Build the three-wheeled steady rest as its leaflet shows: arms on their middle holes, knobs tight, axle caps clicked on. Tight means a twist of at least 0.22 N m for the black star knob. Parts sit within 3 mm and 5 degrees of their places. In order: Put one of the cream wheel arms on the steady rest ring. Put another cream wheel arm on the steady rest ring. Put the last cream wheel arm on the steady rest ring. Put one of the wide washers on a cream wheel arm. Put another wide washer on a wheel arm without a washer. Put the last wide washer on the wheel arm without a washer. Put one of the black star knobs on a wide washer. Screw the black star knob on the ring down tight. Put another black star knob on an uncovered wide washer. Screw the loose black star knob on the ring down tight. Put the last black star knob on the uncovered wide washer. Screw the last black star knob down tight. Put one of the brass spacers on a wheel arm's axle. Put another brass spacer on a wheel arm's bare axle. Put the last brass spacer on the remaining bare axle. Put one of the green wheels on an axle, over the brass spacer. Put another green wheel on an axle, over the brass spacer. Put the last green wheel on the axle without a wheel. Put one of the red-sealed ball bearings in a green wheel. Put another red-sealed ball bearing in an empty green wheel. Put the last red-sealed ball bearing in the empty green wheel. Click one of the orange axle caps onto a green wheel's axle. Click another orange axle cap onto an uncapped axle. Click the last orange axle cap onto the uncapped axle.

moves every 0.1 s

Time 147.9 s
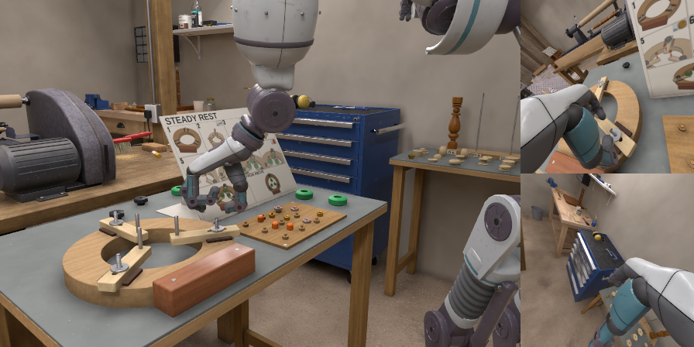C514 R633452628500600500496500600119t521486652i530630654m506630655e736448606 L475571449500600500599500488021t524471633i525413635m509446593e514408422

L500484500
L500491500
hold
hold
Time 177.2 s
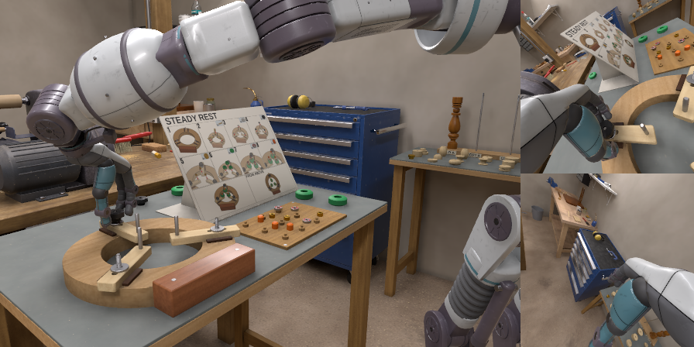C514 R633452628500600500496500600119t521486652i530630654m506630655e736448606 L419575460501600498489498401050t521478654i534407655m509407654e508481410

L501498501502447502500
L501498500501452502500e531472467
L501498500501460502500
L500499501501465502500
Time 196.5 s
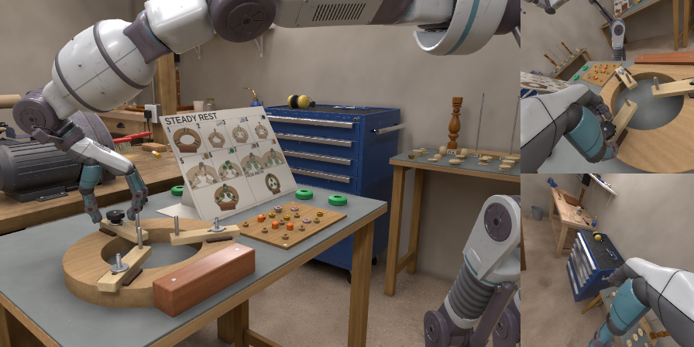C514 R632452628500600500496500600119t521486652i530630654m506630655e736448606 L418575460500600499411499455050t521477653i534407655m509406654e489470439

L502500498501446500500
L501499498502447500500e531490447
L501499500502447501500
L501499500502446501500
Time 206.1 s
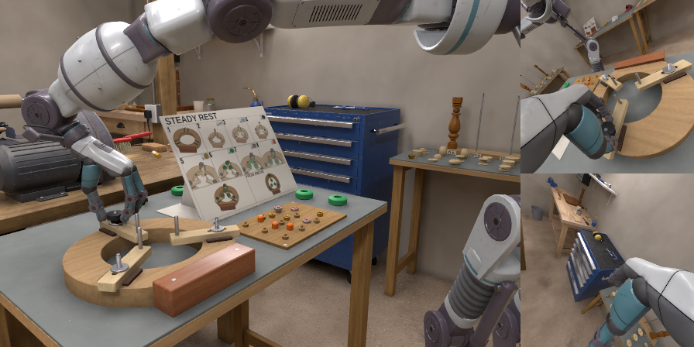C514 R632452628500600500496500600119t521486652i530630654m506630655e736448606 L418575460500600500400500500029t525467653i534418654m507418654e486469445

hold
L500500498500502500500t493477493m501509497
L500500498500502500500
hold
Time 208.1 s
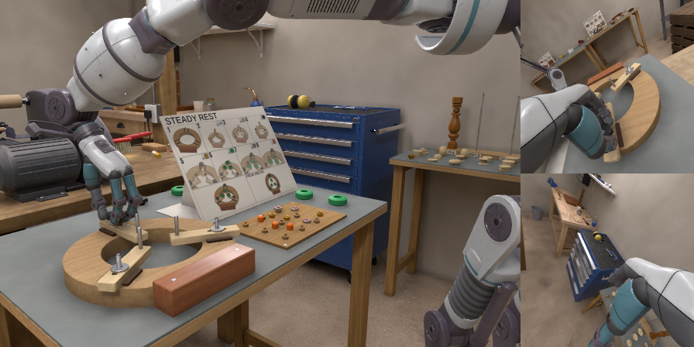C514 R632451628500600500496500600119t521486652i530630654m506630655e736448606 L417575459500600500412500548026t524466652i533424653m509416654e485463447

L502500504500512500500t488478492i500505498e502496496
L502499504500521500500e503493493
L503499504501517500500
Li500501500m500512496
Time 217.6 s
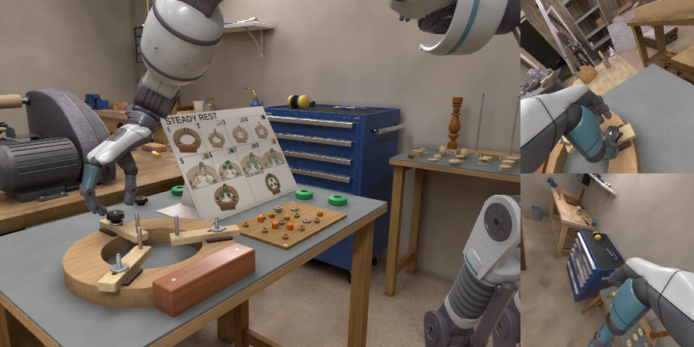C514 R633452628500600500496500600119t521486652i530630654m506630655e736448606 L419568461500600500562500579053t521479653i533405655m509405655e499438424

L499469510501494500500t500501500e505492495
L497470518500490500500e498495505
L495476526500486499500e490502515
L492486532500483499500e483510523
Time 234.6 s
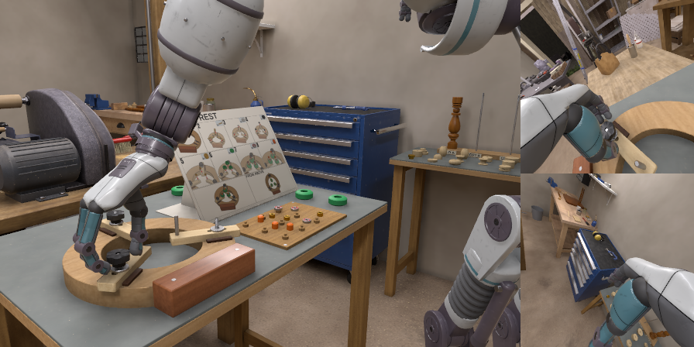C514 R633452628500600500496500600119t521486652i530630654m506630655e736449606 L438575407499600501557499582051t522478653i534407655m509406654e514425410

L500500500499446498500
L500501500500445498500t500499500e479527513
L500501501500445499500
L500500501500446498500e484533508
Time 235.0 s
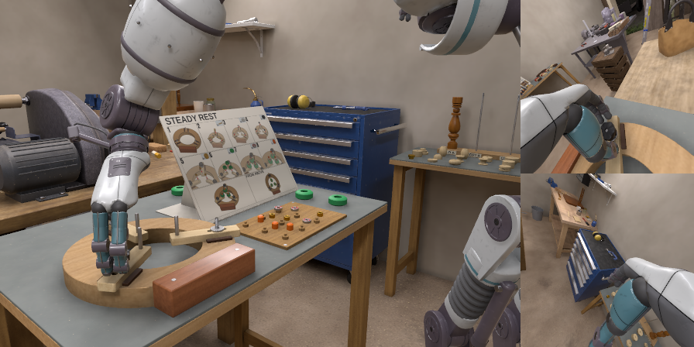C514 R633452628500600500496500600119t521486652i530630654m506630655e736448606 L438575406499600501472499596050t522477653i533407655m509406654e506435416

L499499501500446498500
L499499501500446498500e489537504
L499500500500446499500
L500500500501446499500
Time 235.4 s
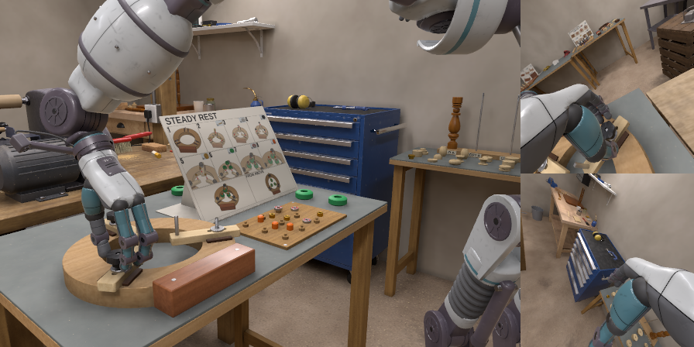C514 R632452628500600500496500600119t521486652i530630654m506630655e736448606 L438574407499600500418499557050t522477653i533407655m509406654e502449417

L500500500501446499500e501536495
L500500500501446499500
L500500500501446499500
L500500499501446499500
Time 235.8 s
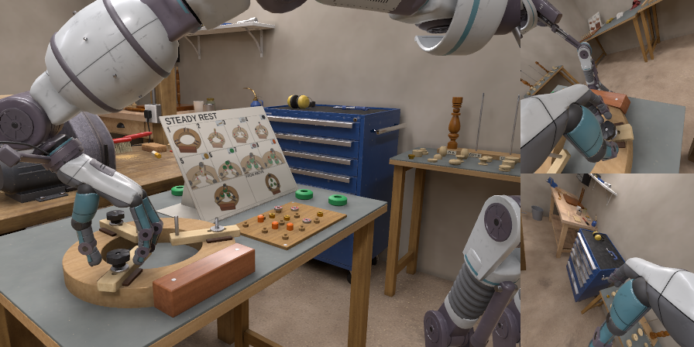C514 R632452628500600500496500600119t521486652i530630654m506630655e736448606 L438574407499600499402499482050t522477653i533407655m509406654e503462414

L501500499501446500500
L501500499501446500500e530507467
L501499500502446500500
L501499499502446501500
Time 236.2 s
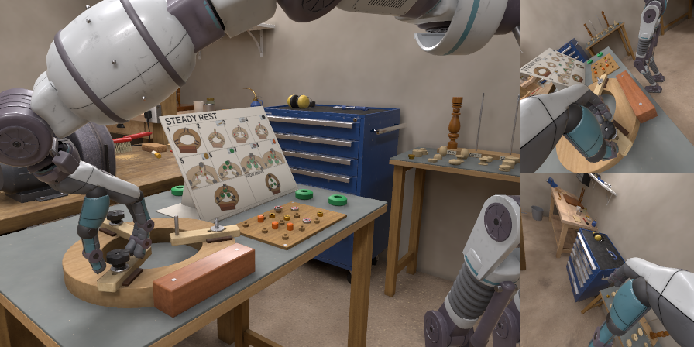C514 R632452628500600500496500600119t521486652i530630654m506630655e736448606 L438575407500600498443499418050t522477653i533407655m509406654e514465402

L500499499501445501500
L501498499501445501500
L500497500502446501500e537465475
L500497500502446502500e522452489
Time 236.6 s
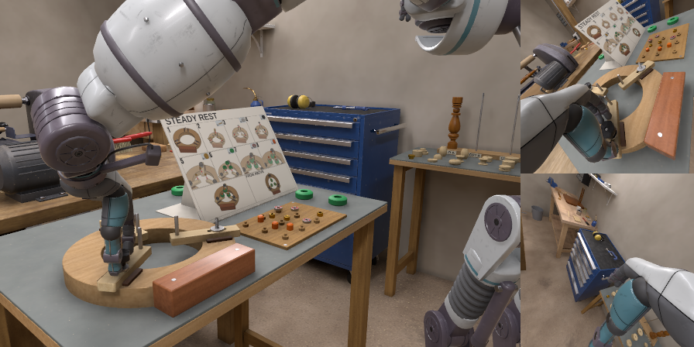C514 R633452628500600500496500600119t521486652i530630654m506630655e736448606 L438575407501600498518498402050t522477653i533407655m509406654e529454389

L500498500502448502500e511448501
L501500499501450502500t500499500i500501500e506454506
L501500499500458501500t500495500i500504500m500504500e505468505
L502500499500468501500i500505500e504480503
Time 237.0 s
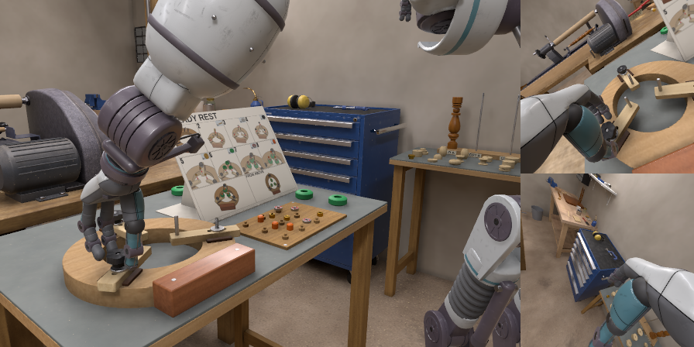C514 R633452628500600500496500600119t521486652i530630654m506630655e736448606 L438574407500600500580500439049t522477653i533407655m509406654e531435392

L501500499500477501500t500495500i500505500m500504500e503488501
L502501499500487500500t500496500i500505500m500504500
Lt500496500i500505500m500504500
Lt500496500i500505500m500504500
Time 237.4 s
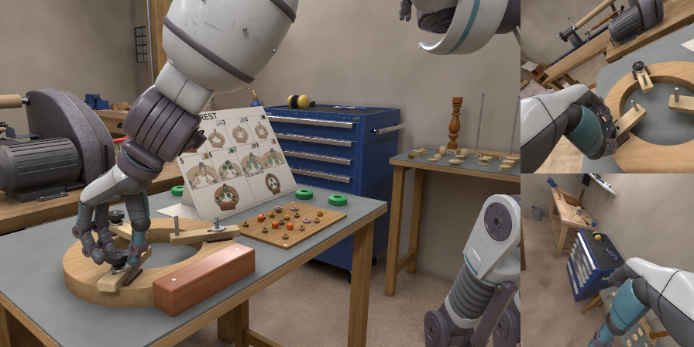C514 R633451628500600500496500600119t521486652i530630654m506630655e736448606 L439574407500600500593500464038t522471653i534413655m509412654e532431392

Lt500496500i500499500m500504501
Lt499500500i500499500m500504501
Lm500505500
L500500500500504500500t500493498i500506499m500503498
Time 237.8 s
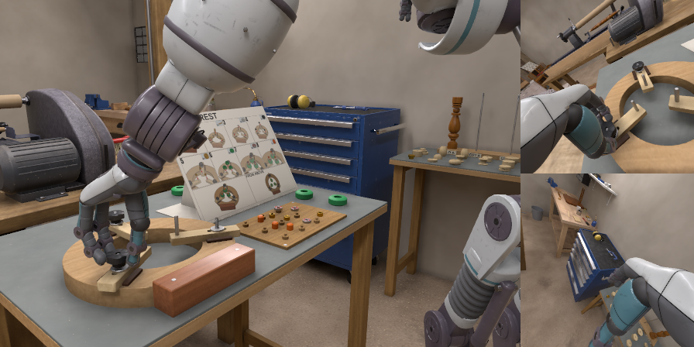C514 R633452628500600500496500600119t521486652i530630654m506630655e736448606 L439574407500600500593500464035t521470654i534413655m509416655e532432392

L499500500500515500500t501484496i499509498m500506497
L499500500500529500500t502481496i499510498m500507497
L499500501500542500500
L499500501500550500500t501481495i499510498m500508497
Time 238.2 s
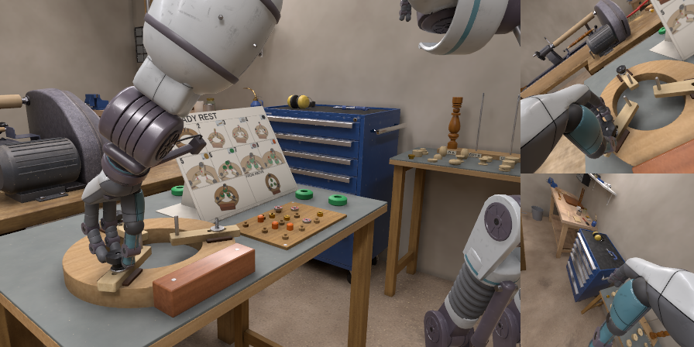C514 R633452628500600500496500600119t521486652i530630654m506630655e736448606 L439574406499600500573500431031t522467653i534415655m509416654e525433396

L499500501500553500500t501479494i498511497m499509496
L499500501500553499500t501477493i498512497m499510496
L500500501499554499500
L500500502499554499500
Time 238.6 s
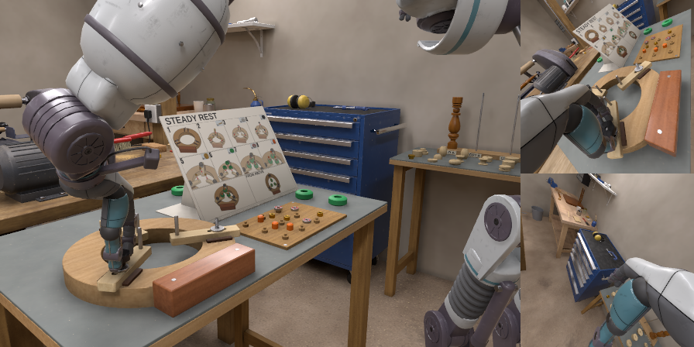C514 R632452628500600501496499600119t521486652i530630654m506630655e736448606 L438575406499600500504500400030t522466653i534416655m508417654e513445405

L500500502499554499500e471533526
L500500502499553499500e476529525
L500500501499552499500e484526518
L501500501499552499500e491522510
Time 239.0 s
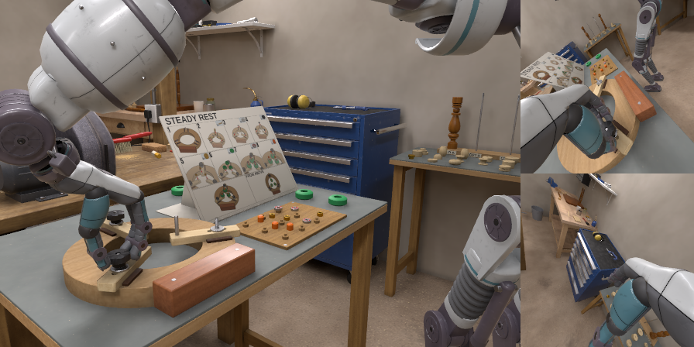C514 R632452628500600500496500600119t521486652i530630654m506630655e736449606 L438574406499600501440500420030t522467653i534416655m508417654e504457414

L501500501499552499500e495515506
L501499500498553500500e493497509
L501499500498554500500
L501499500498554500500
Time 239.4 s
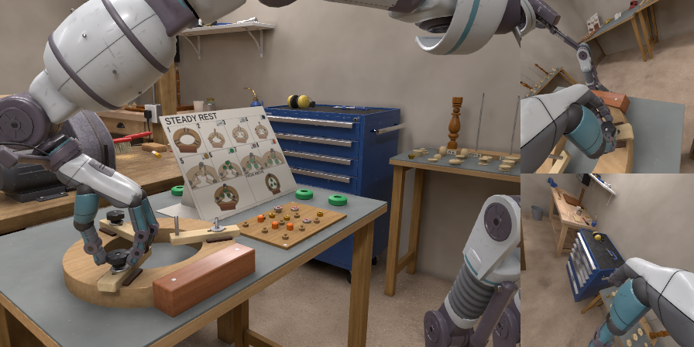C514 R632452628500600500496500600119t521486652i530630654m506630655e736448606 L438574407499600501400499493030t521467653i533416654m508417654e501457418

L501499500499553500500e495467512
L501499499499553500500
L501499499499554500500e504464503
L502499499499554501500
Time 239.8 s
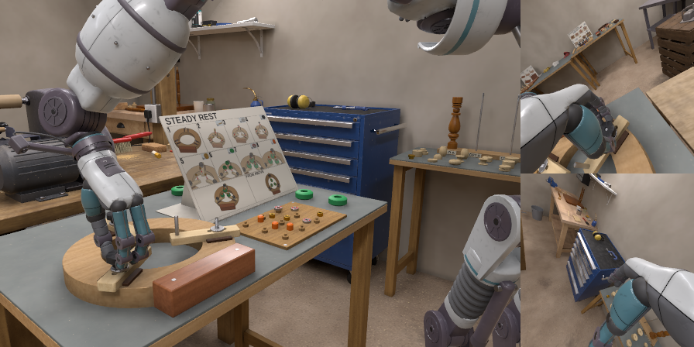C514 R632452628500600500496500600119t521486652i530630654m506630655e736448606 L438574407500600501425500566030t521467653i533417654m508417654e500443421

L502499499499553501500e511465497
L501499499499553501500
L501499498499554501500e514468495
L501499498500554501500
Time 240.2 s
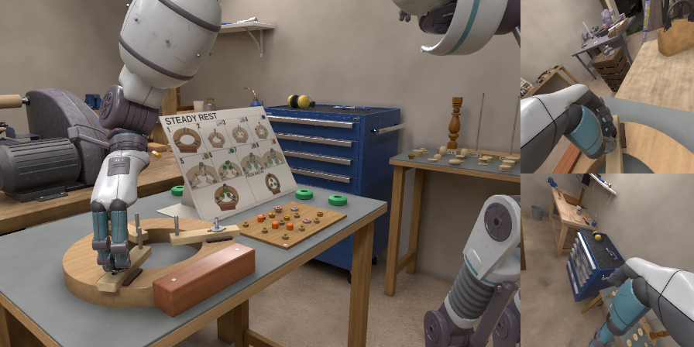C514 R633452628500600500496500600119t521486652i530630654m506630655e736448606 L438575407500600500483500598030t521468653i533417654m508418654e504430420

L501499498500553501500e518475490
L500499498500553501500
L500499499500552501500
L501499499500549501500t501481495i499508498m500506498
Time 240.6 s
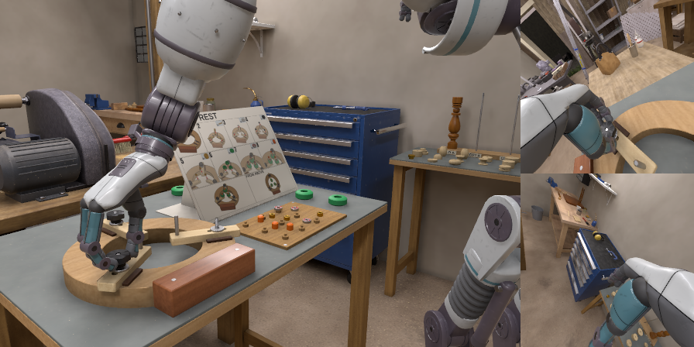C514 R633452628500600500496500600119t521486652i530630654m506630655e736448606 L439575407501600499564500577030t521468653i533417654m508418654e511421416

L501499499501542500500t500493498i500503499m500502499
L500499499501535500500t500501500i499500500m500500499
L500500499501521501500i499500500m500500499
L501500500501508501500t500501500i500499500m500499500
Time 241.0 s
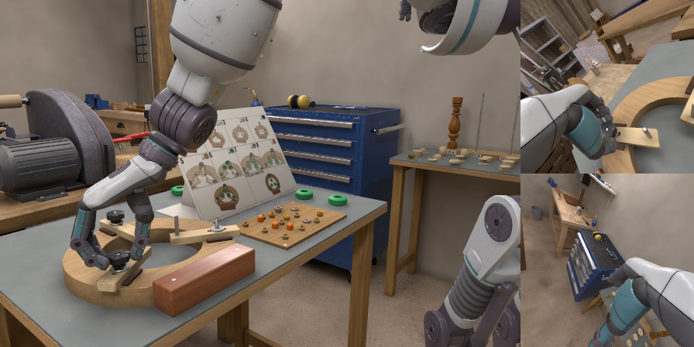C514 R633452628500600500496500600119t521486652i530630654m506630655e736448606 L439575407501600499593500537033t522470653i533415655m508417653e521423404

hold
Lt499502500i500498500m500497501
Lt499506500i500494500m500493500
Lt500507500i500491499m501489500
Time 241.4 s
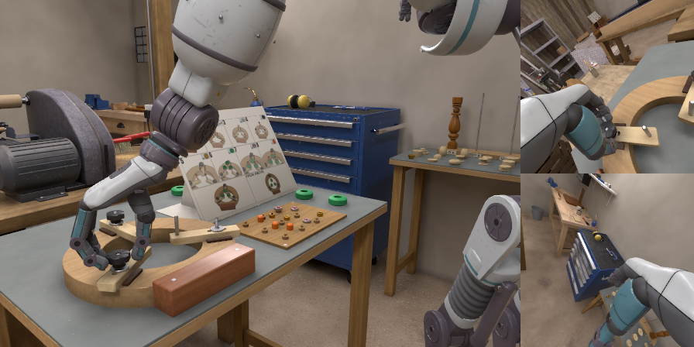C514 R632452628500600500496500600119t521486652i530630654m506630655e736448606 L439575407500600500593500536038t521472653i533412655m508413654e522423403

Lt500506500i500494500m501493500
hold
L499500500500499500500
L499500500500490500500i500501500
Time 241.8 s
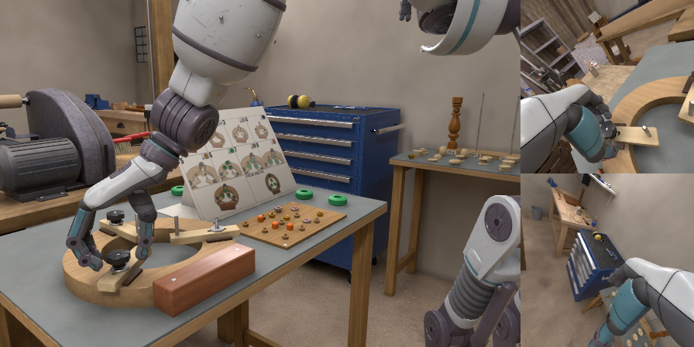C514 R633452628500600500496500600119t521486652i530630654m506630655e736448606 L439575407500600500593500536050t521477653i534406655m509406654e522423403

L499499500500479500500
L499500501500467500500e472492531
L500500501500458500500
L500501501499454500500e472503531
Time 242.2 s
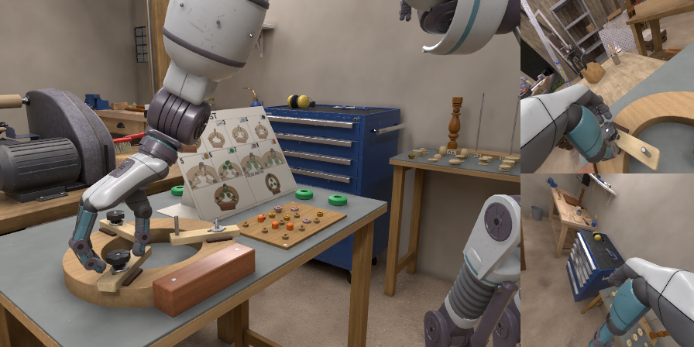C514 R633451628500600501496499600119t521486652i530630654m506630655e736448606 L438574407499600501569500572050t521478653i534407655m509406654e513420414

L500501500499452499500e482514515
L501501500500450498500e485521507
L501501500500448498500e483524508
L500501500500446498500
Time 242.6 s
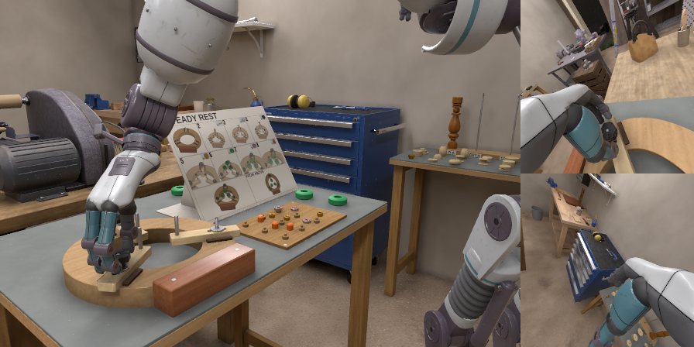C514 R633451628500600501496499600119t521486652i530630654m506630655e736448606 L438574406499600501504499600050t521478653i534407655m509406654e506428418

L499501501500446499500e484531508
L499500502500446498500
L500500501500446498500e489536503
L500500501500446498500
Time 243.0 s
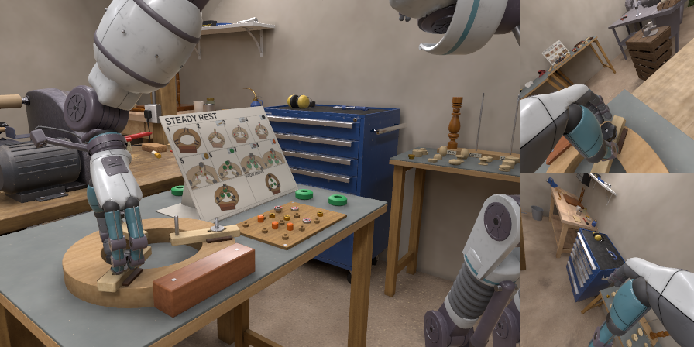C514 R632452628500600500496500600119t521486652i530630654m506630655e736448606 L438574407499600500432499573050t521478653i534407655m509406654e501440421

L500500499501446499500e495537498
L500500500501447499500
L500500499501446499500e503536490
L500500500501446499500
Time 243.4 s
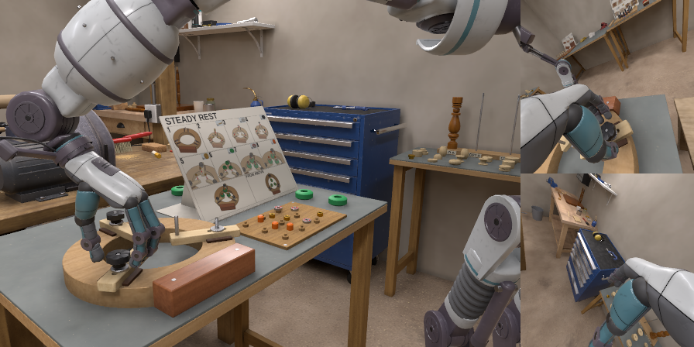C514 R632452628500600500496500600119t521486652i530630654m506630655e736448606 L438574406499600500401499513050t521478653i534407655m509406654e500455419

L501501499501446499500e515530479
L501501499501446499500e524527470
L501501499501446500500
L501501499501446500500
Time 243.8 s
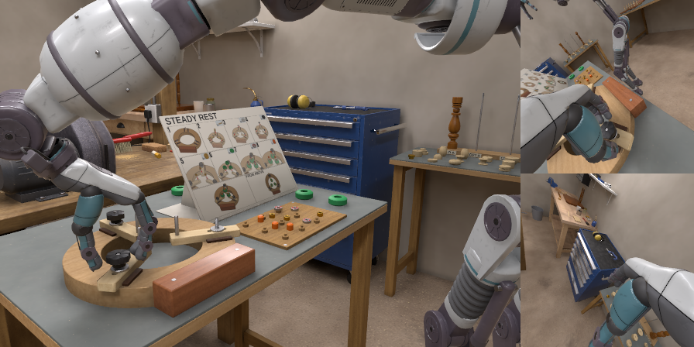C514 R632451628500600501496499600119t521486652i530630654m506630655e736448606 L438575407500600499427499432050t521478653i534407655m509406654e508464408

L501500499501446500500
L501499500501446501500
L501499500501446501500
L501499499502446501500
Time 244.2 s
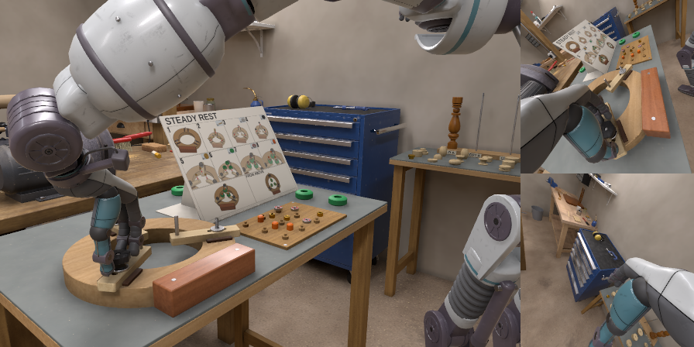C514 R632452628500600500496500600119t521486652i530630654m506630655e736448606 L438575407501600498487498401050t521478653i534407655m509406654e522458394

L500498500502446502500e535465478
L500498501502446502500e521453492
L500499501501447502500e510451502
L501500500500452501500t500497500i500503500m500502500e506460505
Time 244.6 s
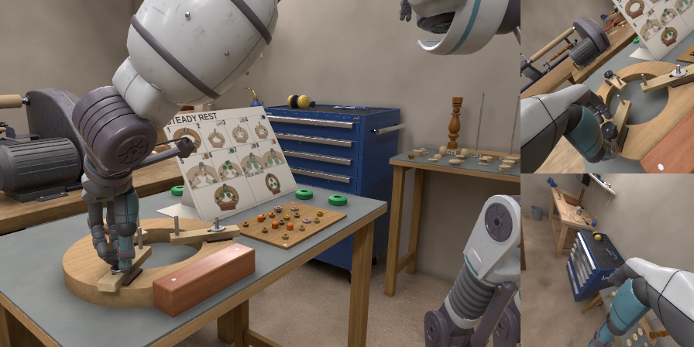C514 R633452628500600500496500600119t521486652i530630654m506630655e736448606 L438574407501600500560500420050t521478653i534407655m509406654e531440390

L502501499500462501500t500495500i500505500m500504500e505473504
L502500499500471501500i500505500e504483502
L502501499500482500500t500496500i500505500m500504500
L502501499500492500500t500496500i500505500m500504500e503497499
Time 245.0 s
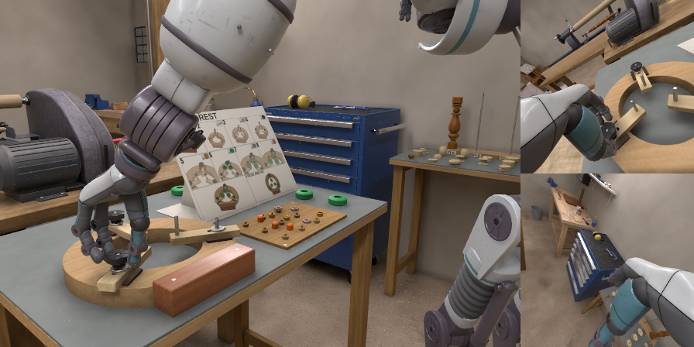C514 R633452628500600500496500600119t521486652i530630654m506630655e736448606 L438574407500600500592500461042t522473653i534412655m509410654e531432392

Lt500496500i500505500m500504500
Lt500496500i500505500m500504500
Lt500496500i500499500m500504501
Lt500501500i500499500m500504501
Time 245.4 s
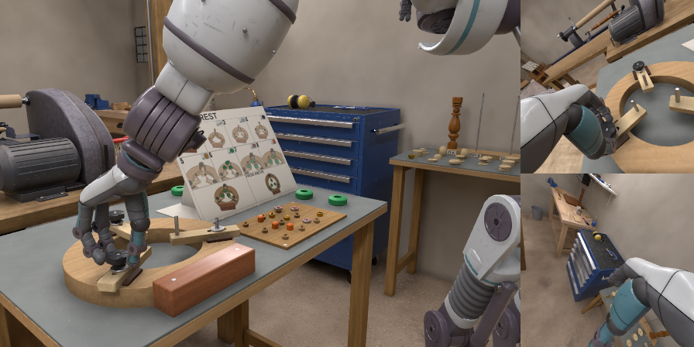C514 R633452628500600500496500600119t521486652i530630654m506630655e736448606 L439575407500600500593500464034t522470653i534416655m509415654e532432392

L500500500500501500500t500497500i500503500m500501500
L500500500500510500500t501488498i499508499m500504498
L499500500500522500500t501482496i499511498m500506497
L499501500500536500500t501483495i499510497m500507497
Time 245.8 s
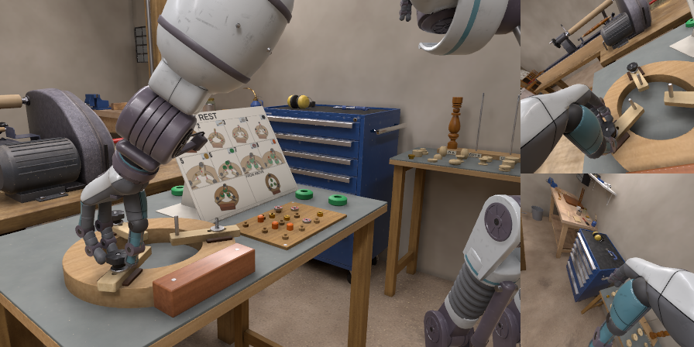C514 R633452628500600500496500600119t521486652i530630654m506630655e736448606 L439575407500600500587500450032t522468654i534416655m509416654e529432394

L499500500500546500500t501481495i499511497m499508497
L499500500500552500500t502479494i498511497m499509497
L499500500499554500500t502477494i498512497
L499501500499554499500m500509497
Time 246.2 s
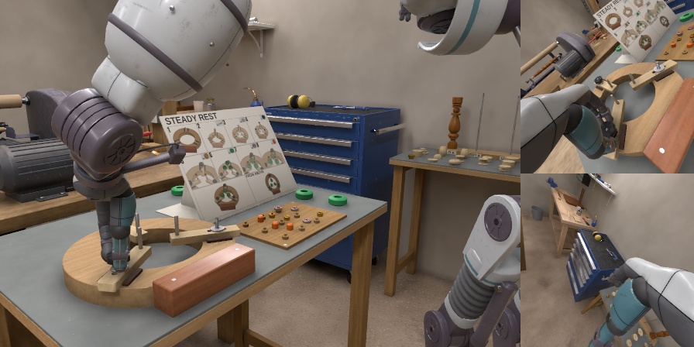C514 R632452628500600500496500600119t521486652i530630654m506630655e736448606 L438575406499600500532500405030t521468653i534417655m508417654e518440401

L499500500499553499500
L499500501499553499500e470534525
L499501501499554499500
L500500501499553499500e480529520
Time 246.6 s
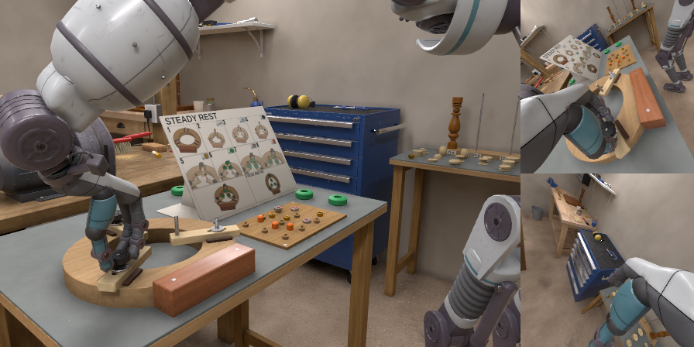C514 R632452628500600500496500600119t521486652i530630654m506630655e736448606 L438575406499600501457500410030t521468653i534417655m509417654e506453411

L500500501499552499500e491527510
L501500500498552499500e495520505
L500500500498552500500
L500499500498553500500e488486517
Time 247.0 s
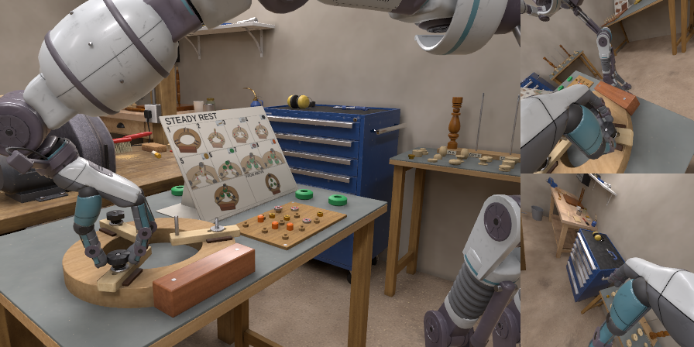C514 R632451628500600501496499600119t521486652i530630654m506630655e736448606 L438575406499600501406500465030t520468653i534418655m509417654e502460415

L500499501498554500500
L500499501498554500500
L501499500499553500500t505477494e497466509
L501500499499553500500
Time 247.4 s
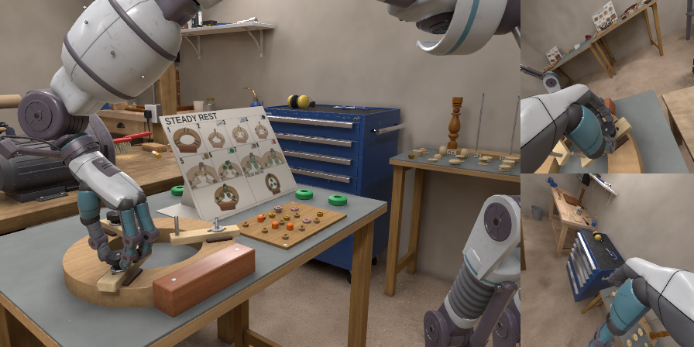C514 R632452628500600500496500600119t521486652i530630654m506630655e736448606 L438574407500600500405500532030t520468653i534418655m509417654e499449421

L501500499499553501500e506464501
L501499499499553501500
L501500499500553501500e511466497
L501500499500553501500e513468495
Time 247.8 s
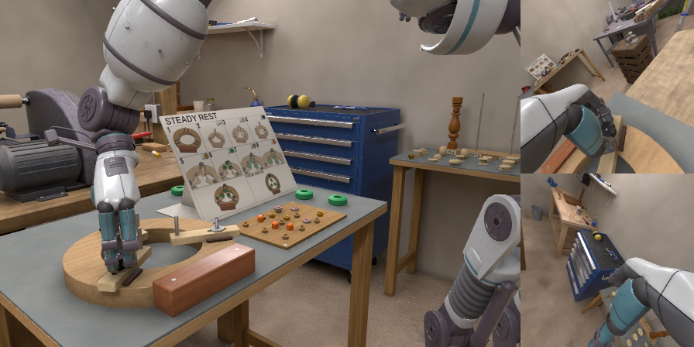C514 R633452628500600500496500600119t521486652i530630654m506630655e736448606 L438575407501600500465500594030t522468653i534418655m509417654e502434421

L501500499500553501500e515470494
L501500498500553501500e516473493
L500499498500553501500
L500500499500551501500
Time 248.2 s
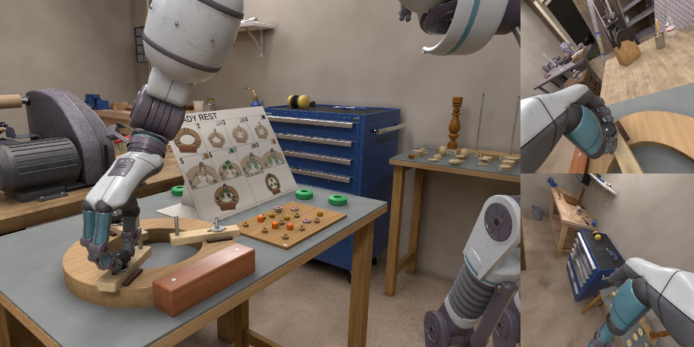C514 R633452628500600500496500600119t521486652i530630654m506630655e736448606 L438575407501600499541500591030t522469653i534418655m509418654e508423419

L501500499501550501500
L501500499501546501500t501487497i499506498m500504498
L501500499501539501500t500499500i500501500m500501500
L501500499501527501500t500501500i500499500m500499500
